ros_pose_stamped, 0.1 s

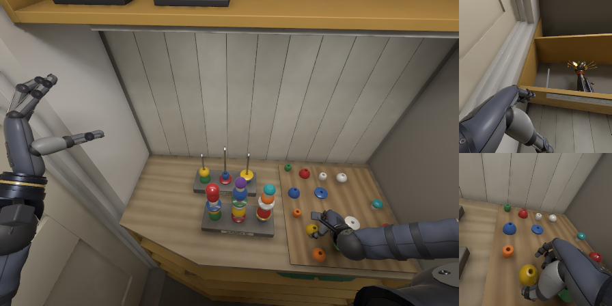R 353 -404 58, 22 19 -96, 65 -76 0, 44, tips 15 6 124, 15 87 126, 7 43 74, -10 40 66, -21 39 59. L 517 183 554, 72 -69 -3, -41 -39 -82, 96, tips 15 12 123, 21 -106 124, 4 -106 125, -13 -107 122, -28 -104 102. Camera 127 -20 787, 66 -17 -73, -25 -97 0
right_pose: {position: {x: 0.3535, y: -0.4035, z: 0.0579}, orientation: {x: -0.928, y: -0.341, z: -0.140, w: 0.052}}
right_gripper: {position: 0.0438}
right_thumb: {thumb_x: 0.0154, thumb_y: 0.0063, thumb_z: 0.1245}
right_index: {index_x: 0.0152, index_y: 0.0872, index_z: 0.1257}
right_middle: {middle_x: 0.0065, middle_y: 0.0431, middle_z: 0.0740}
right_ring: {ring_x: -0.0099, ring_y: 0.0397, ring_z: 0.0660}
right_little: {little_x: -0.0211, little_y: 0.0394, little_z: 0.0592}
left_pose: {position: {x: 0.5169, y: 0.1826, z: 0.5538}, orientation: {x: -0.466, y: 0.548, z: -0.691, w: 0.072}}
left_gripper: {position: 0.0960}
left_thumb: {thumb_x: 0.0151, thumb_y: 0.0120, thumb_z: 0.1231}
left_index: {index_x: 0.0211, index_y: -0.1057, index_z: 0.1242}
left_middle: {middle_x: 0.0040, middle_y: -0.1062, middle_z: 0.1253}
left_ring: {ring_x: -0.0125, ring_y: -0.1069, ring_z: 0.1215}
left_little: {little_x: -0.0281, little_y: -0.1044, little_z: 0.1022}

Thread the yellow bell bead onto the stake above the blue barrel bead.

right_pose: {position: {x: 0.3536, y: -0.4035, z: 0.0548}, orientation: {x: -0.928, y: -0.341, z: -0.140, w: 0.052}}
right_gripper: {position: 0.0395}
right_thumb: {thumb_x: 0.0154, thumb_y: 0.0098, thumb_z: 0.1245}
right_index: {index_x: 0.0152, index_y: 0.0842, index_z: 0.1257}
right_middle: {middle_x: 0.0061, middle_y: 0.0436, middle_z: 0.0734}
right_ring: {ring_x: -0.0099, ring_y: 0.0398, ring_z: 0.0662}
right_little: {little_x: -0.0208, little_y: 0.0393, little_z: 0.0591}
left_pose: {position: {x: 0.5172, y: 0.1825, z: 0.5537}, orientation: {x: -0.467, y: 0.547, z: -0.691, w: 0.073}}
